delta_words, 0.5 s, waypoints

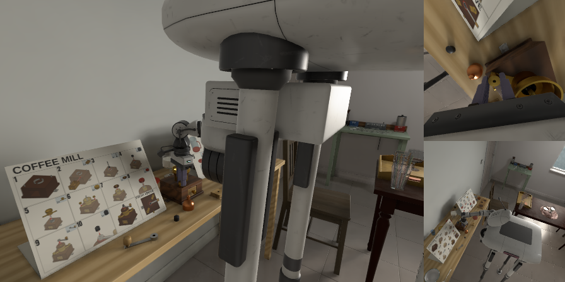R -115 396 871, -1 100 0, -58 -1 81, 23. Base. Camera 490, 1 24 97, 100 -3 0

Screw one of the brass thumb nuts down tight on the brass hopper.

R left 1 down 1 away 1 tipnear 1 cw 60 close 5
